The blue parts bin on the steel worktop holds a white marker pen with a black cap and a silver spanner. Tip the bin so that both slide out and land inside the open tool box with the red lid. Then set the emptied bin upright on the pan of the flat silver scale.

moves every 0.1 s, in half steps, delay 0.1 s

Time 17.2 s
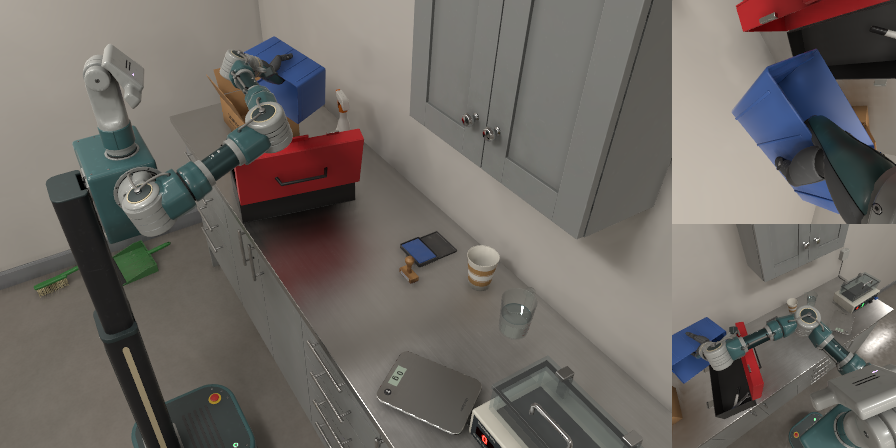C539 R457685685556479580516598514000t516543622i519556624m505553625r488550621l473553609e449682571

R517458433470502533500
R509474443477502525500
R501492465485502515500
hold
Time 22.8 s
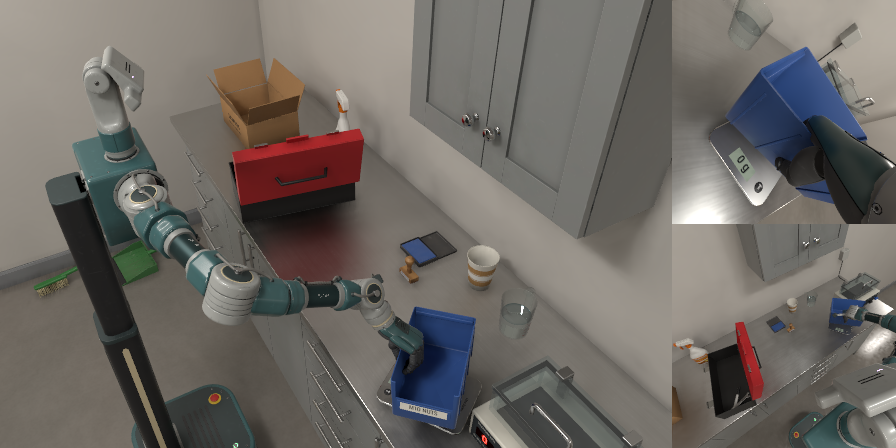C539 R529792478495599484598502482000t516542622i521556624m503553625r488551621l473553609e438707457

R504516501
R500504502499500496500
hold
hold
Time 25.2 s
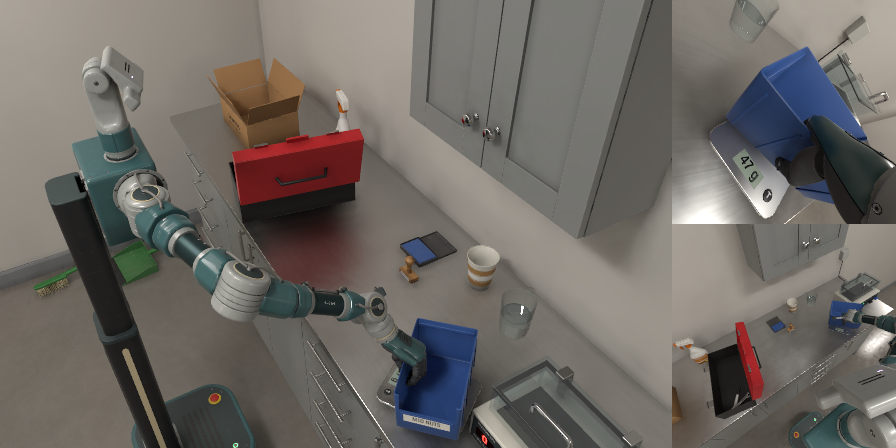C539 R531800477496599485598501482000t516542622i521556624m503553625r488551621l473553609e442709461

R498494502t500499500i500501500m500501500r500501500l500501500
R496492501t500499500r500502500l500502500
R496486501t500499500i500502500m499502500r500502500l500503500
R496476501t500499499i500503500m500503500r500503500l500503500
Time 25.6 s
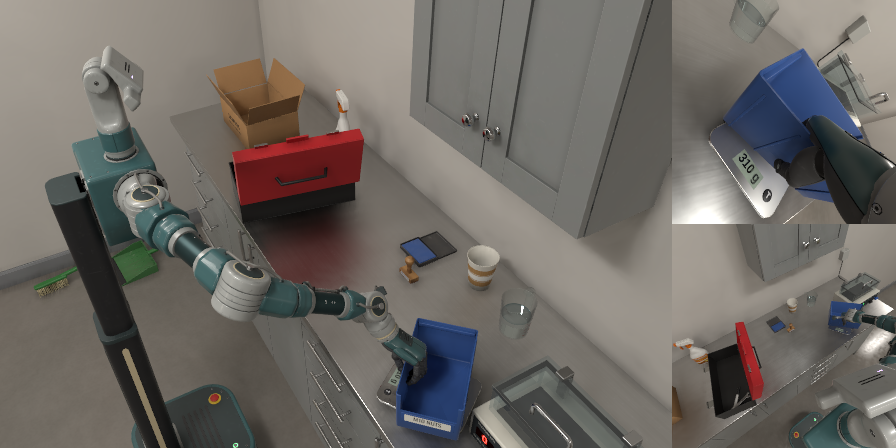C539 R531800478495599485598502482001t516539623i521557624m503554625r488552621l473554609e442708461

R498462500t500494500i500506500m500507500r500507500l500507500
R498452500500500500500t499487501i500513501m500512500r500513500l499514500
R496438501t499482502i500517501m500516500r500517500l499517501
R496426503t499486501m501513500r500512500l500512501
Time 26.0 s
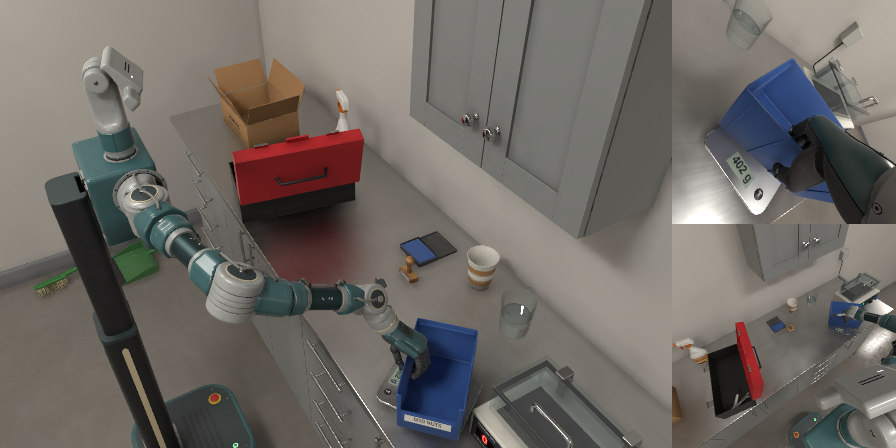C539 R531792477496599485598502482021t515530623i521567625m503565625r488563622l473566609e440707459

R496416501i500505500r500510500l500509500
R496414501t500496500
R496420501i500499500
R498432500
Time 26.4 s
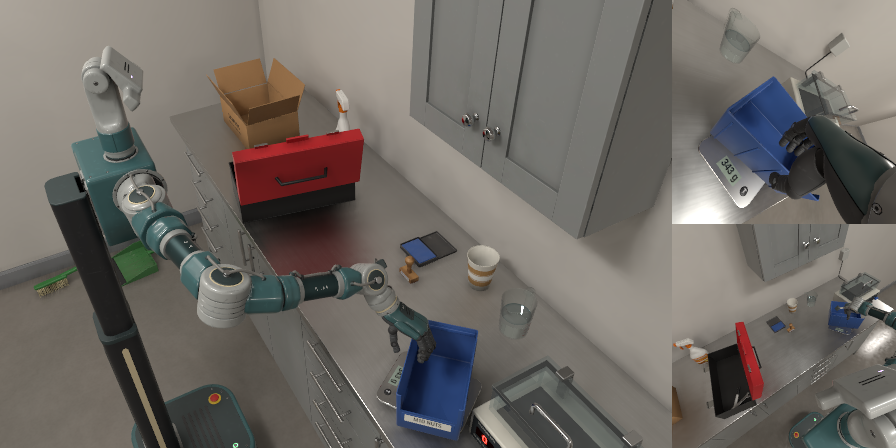C539 R531775477496599485598502482042t515519624i521576625m504575625r488576622l472578609e435706455

R498448502
R498460502
R496476501
R496490501
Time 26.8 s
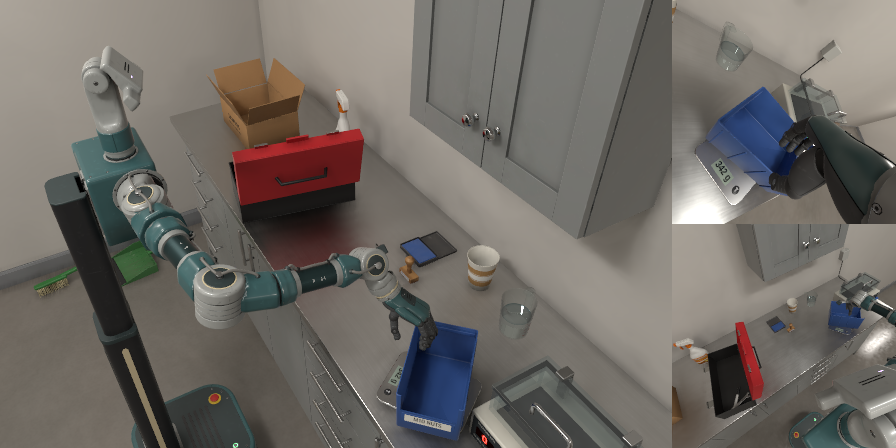C539 R531765477496599485598502482042t515518624i521575625m504575625r488576622l472578609e434705453

hold
hold
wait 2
R495498505
hold
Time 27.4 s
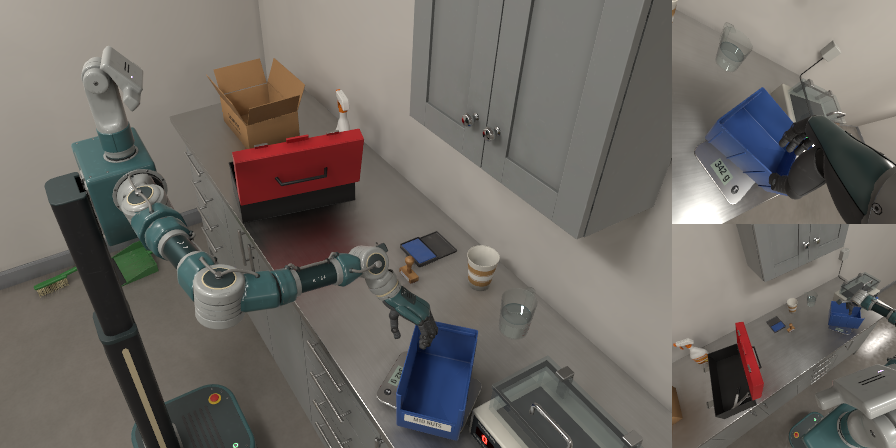C539 R531765477496599485598502482042t515518624i521575625m504575625r488576622l472578609e434705453

hold
hold
hold
hold
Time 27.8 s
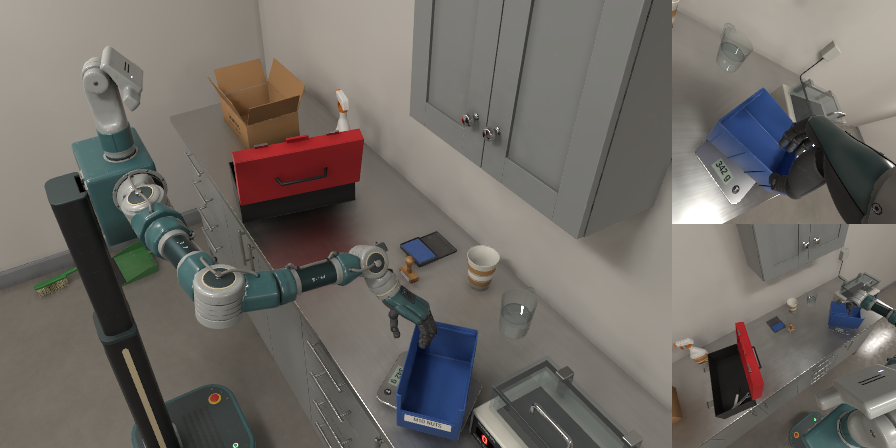C539 R531765478496599485598502482042t515518624i521575625m504575625r488576622l472578609e434705453

hold
hold
hold
hold
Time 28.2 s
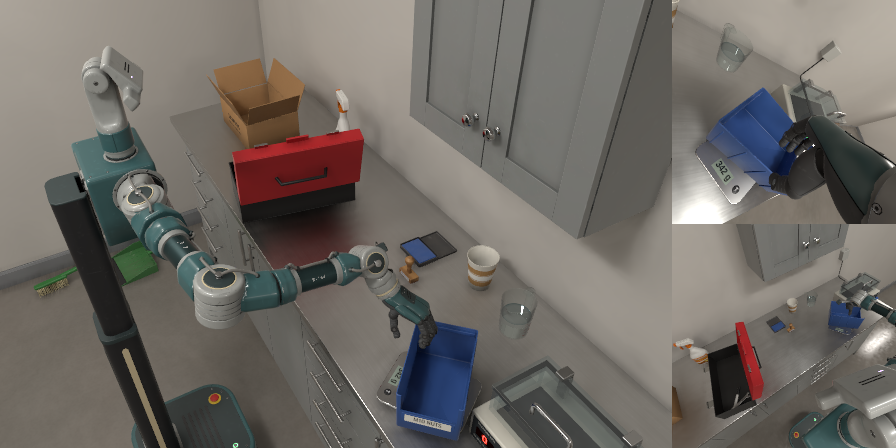C539 R531765478495599485598502482042t515518624i521575625m504575625r488576622l472578609e434705453

done
